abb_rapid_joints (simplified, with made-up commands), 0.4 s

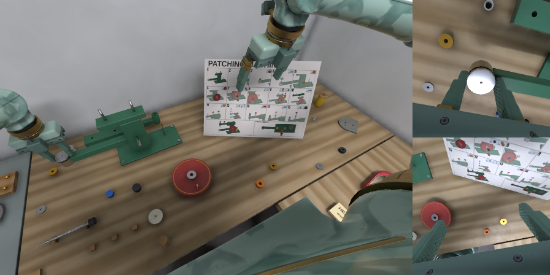R joints 108 72 -90 119 126 -110 83, 430 -340 322, 20 0 -98, 0 -100 0, 110. L joints 81 24 -88 47 111 -93 51, 611 258 108, 0 -1 -100, 1 -100 1, 40. Torso joints 373. Base. Head -26 52. Camera 122 -33 603, 55 -27 -79, -44 -90 0
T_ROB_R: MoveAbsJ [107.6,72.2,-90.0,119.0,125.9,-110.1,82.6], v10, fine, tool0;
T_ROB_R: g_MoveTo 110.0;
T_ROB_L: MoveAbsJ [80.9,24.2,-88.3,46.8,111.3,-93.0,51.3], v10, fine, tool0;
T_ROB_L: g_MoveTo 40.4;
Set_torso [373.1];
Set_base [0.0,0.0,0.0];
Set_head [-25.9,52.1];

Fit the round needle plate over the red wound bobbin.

T_ROB_L: MoveAbsJ [80.5,24.0,-88.5,46.7,110.5,-92.3,51.4], v20, fine, tool0;
T_ROB_L: g_MoveTo 51.4;
Set_base [0.2,-0.1,0.0];
